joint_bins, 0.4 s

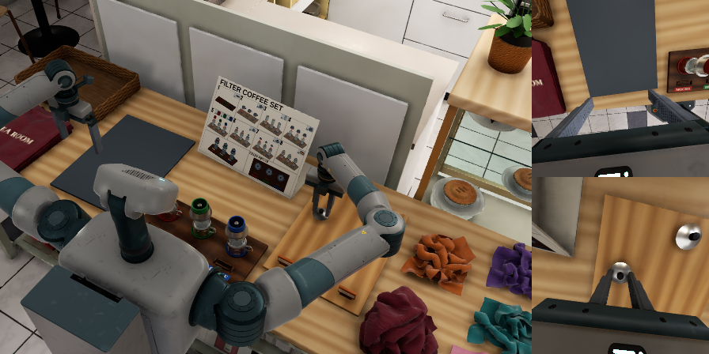R joints 86 31 -95 81 -93 82 -131, 696 -200 41, 0 0 -100, 0 -100 0, 36. L joints 107 87 -89 114 99 -106 28, 423 543 236, 0 0 -100, 0 -100 0, 128. Torso joints 645. Base. Camera -389 -498 1381, 62 29 -73, 46 -89 3

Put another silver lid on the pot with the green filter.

128 128 128 128 128 128 128 23 128 128 128 128 128 128 128 255 128 128 128 128
